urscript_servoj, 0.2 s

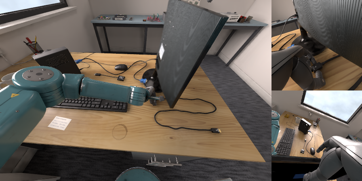R joints 137 16 -44 11 82 -112 -33, 615 -239 422, -20 17 -97, 64 77 1, 49, tips 15 3 124, 16 91 125, 6 44 74. L joints 102 3 -109 95 37 -49 115, 518 -155 -4, -10 -46 -88, -98 20 0, 11, tips 18 -30 106, 18 -68 106, 6 -43 71. Torso joints 144. Base. Camera 222 -8 441, 65 -7 -75, -10 -99 0
servoj([2.3839, 0.2747, -0.7618, 0.1978, 1.4287, -1.9512, -0.5807]) # right
rq_move(124) # right
set_thumb([0.015, 0.003, 0.124]) # right
set_index([0.016, 0.091, 0.125]) # right
set_middle([0.006, 0.044, 0.074]) # right
servoj([1.7771, 0.0602, -1.8986, 1.6556, 0.6526, -0.8579, 2.0147]) # left
rq_move(227) # left
set_thumb([0.018, -0.030, 0.106]) # left
set_index([0.018, -0.068, 0.106]) # left
set_middle([0.006, -0.043, 0.071]) # left
set_torso([0.144])
set_base([0.000, 0.000, 0.0000])

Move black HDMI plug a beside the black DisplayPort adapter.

servoj([2.3828, 0.2747, -0.7619, 0.1978, 1.4286, -1.9505, -0.5813]) # right
rq_move(123) # right
set_middle([0.006, 0.044, 0.075]) # right
servoj([1.7731, 0.0607, -1.8992, 1.6599, 0.6473, -0.8612, 2.0180]) # left
set_index([0.018, -0.067, 0.106]) # left
set_base([0.000, 0.000, -0.0003])
